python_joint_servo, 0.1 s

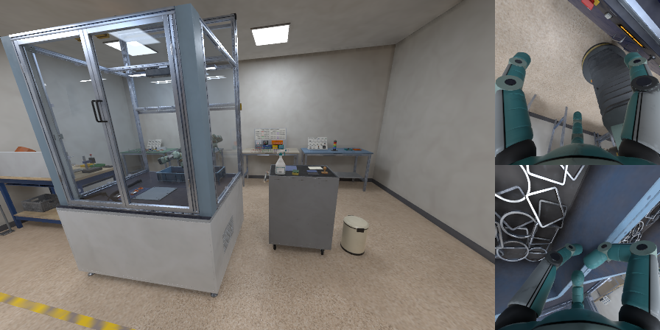R joints 73 71 -59 103 -121 93 155, 528 -400 100, 41 21 -88, 79 40 47, 9, tips 0 1 147, 16 9 109, -16 10 108. L joints 120 25 -94 89 -106 123 -68, 479 107 258, 0 0 -100, 0 -100 0, 142, tips 0 82 147, 71 -41 147, -71 -41 147. Torso joints 261. Base. Camera 2401 -1533 710, -60 76 -26, 79 61 -3
right.servo_j([1.270, 1.244, -1.030, 1.792, -2.115, 1.618, 2.703])
right.gripper.move(0.009)
right.move_thumb(0.000, 0.001, 0.147)
right.move_index(0.016, 0.009, 0.109)
right.move_middle(-0.016, 0.010, 0.108)
left.servo_j([2.097, 0.439, -1.639, 1.554, -1.843, 2.151, -1.179])
left.gripper.move(0.142)
left.move_thumb(0.000, 0.082, 0.147)
left.move_index(0.071, -0.041, 0.147)
left.move_middle(-0.071, -0.041, 0.147)
torso.move(0.261)
base.move(0.000, 0.000, 0.000)

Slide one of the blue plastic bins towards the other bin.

right.servo_j([1.270, 1.237, -1.029, 1.789, -2.116, 1.611, 2.704])
right.gripper.move(0.015)
right.move_thumb(0.000, 0.009, 0.142)
left.servo_j([2.096, 0.439, -1.640, 1.551, -1.843, 2.151, -1.181])
